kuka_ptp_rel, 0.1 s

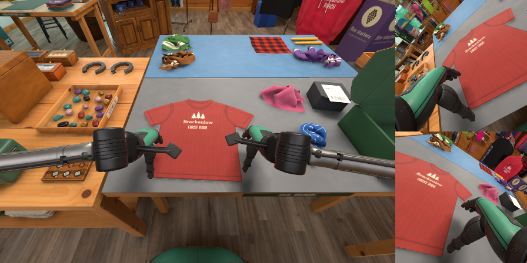R joints 65 65 -84 137 23 -76 94, 419 -151 66, 10 12 -99, 98 -19 8, 96, tips 15 -12 123, 21 106 124, 4 106 125, -13 107 122, -28 104 102. L joints 71 61 -87 138 30 -78 80, 398 128 69, 1 0 -100, -100 5 -1, 96, tips 15 12 123, 21 -106 124, 4 -106 125, -13 -107 122, -28 -104 102. Torso joints 249. Base. Head 0 43. Camera 134 0 497, 65 0 -76, 0 -100 0

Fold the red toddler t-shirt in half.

R: PTP_REL {A1 1.11, A2 -1.87, A3 -0.81, A4 0.31, A5 1.41, A6 -2.25, A7 -1.61}
